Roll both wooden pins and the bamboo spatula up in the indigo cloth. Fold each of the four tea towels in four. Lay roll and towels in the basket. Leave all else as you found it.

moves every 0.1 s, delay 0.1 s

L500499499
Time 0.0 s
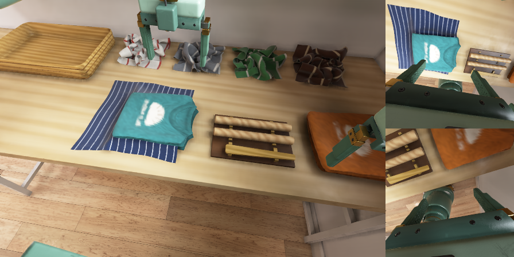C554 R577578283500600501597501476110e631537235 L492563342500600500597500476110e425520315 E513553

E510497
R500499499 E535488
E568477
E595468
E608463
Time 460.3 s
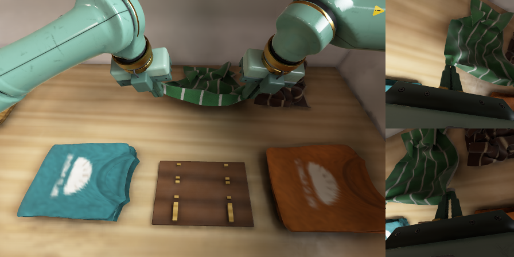C555 R534582332487594532599515497008e607527285 L480583334515594531599485497002e406554295 E500554

R498473478508506501500 L498472477509501501500
R498471481507506502500 L497470481508501501500
R498469485505505502500 L497468485506501501500
R498466489503504501500 L498465489504500500500
R499464492502503501500 L499463491503500500500
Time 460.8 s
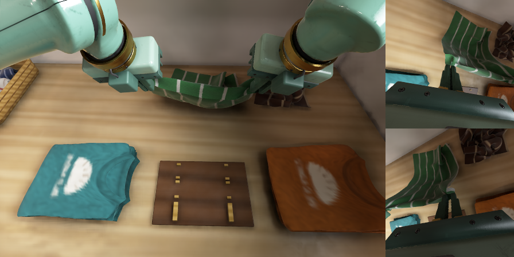C555 R533566322488588545598519489008e611520281 L478567324515588545599487493002e401543295 E500554

R499462493503503501500 L498461492502500500500e500471500
R499461494503503501500 L498461493502500500500
R498462495502502501500 L499462495503500500500
R498463495502501501500 L499463496
R499465496501501500500 L499464496501500500500
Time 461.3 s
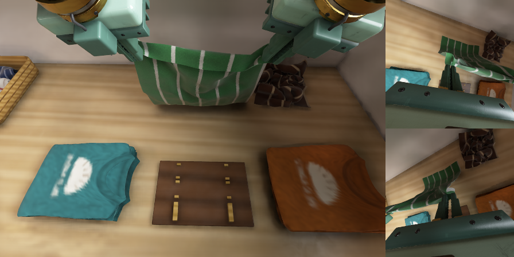C555 R532545318488586550597521485008e610509277 L477546320515586549599487493002e400526294 E500554

R500466497501501500500 L499465496501500500500e504476496
R500466498501500500500 L499466497502500500500
R500467498501500500500 L500467498
R499468497502500500500 L500468497501500500500
R499469496 L499470496502500499500
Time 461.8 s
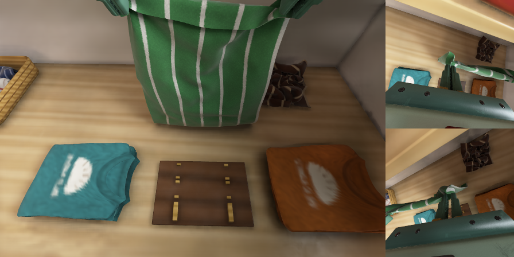C555 R532526317488585551596522485008e607499274 L476527318515585551599487493002e402512291 E500554

R499471495 L499470495e502484494
R499473492 L499472492
R499474488 L499474488
R499474483501501500500 L500475483
R499475478 L500475478
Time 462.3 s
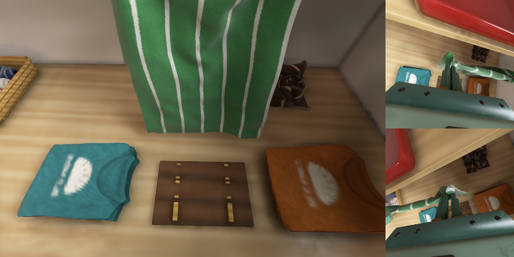C555 R532511312488584552596522485008e604491269 L476511314515584552599487493002e403501286 E500554

R499477474 L499476473
R499478470 L499478470e499479482
R498479467 L499479467e500480482
R499481468e496490491 L499481468
R499489480 L499489480
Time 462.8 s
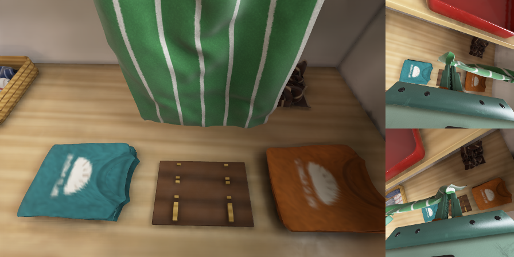C555 R531499296489584553596522485008e603483262 L475499298515584553599487493002e402488277 E500554

R500497494 L500497494
hold
L500500500
hold
hold
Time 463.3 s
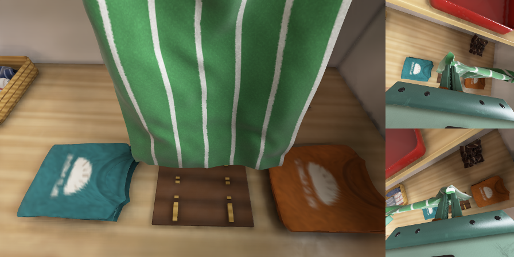C555 R531497293489584553596522485008e602482261 L475498295515584552599487493002e402485273 E500554

hold
R500500500
B500501500
B499504500
B497508500
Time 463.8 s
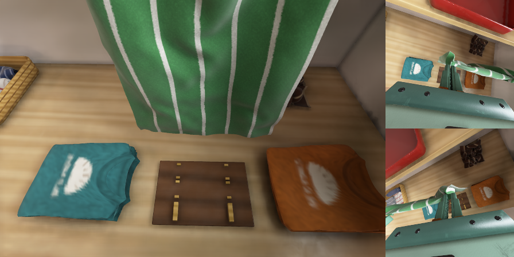C555 R531497293489584553596522485008e602482261 L475498295515584552599487493002e402485273 E500554

B496512500
B495515499
B494519499
B493523500
B492526500
